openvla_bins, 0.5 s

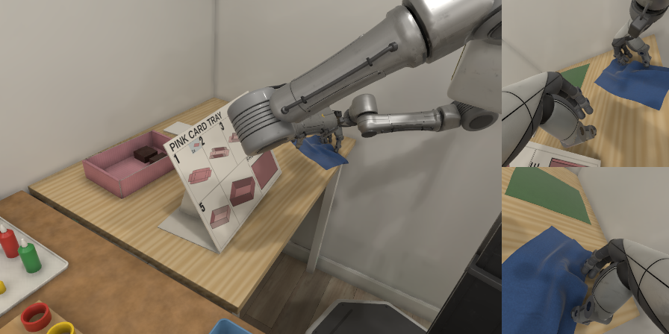R 312 -89 1320, -8 83 55, -41 -53 74, 59, tips 12 11 134, 24 86 135, 6 87 135, -12 83 132. L 156 -86 1113, -8 79 61, 6 62 -79, 20, tips 16 -33 134, 25 -69 135, 6 -69 135, -12 -70 132. Base. Camera 630, 7 -84 -54

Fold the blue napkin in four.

127 127 129 128 124 124 140 128 127 128 128 128 128 128 128 128 128 127 128 128 128 128 128 128 128 48 128 128 128 128 128 128 128 128 128 128 128 128 128 128 128
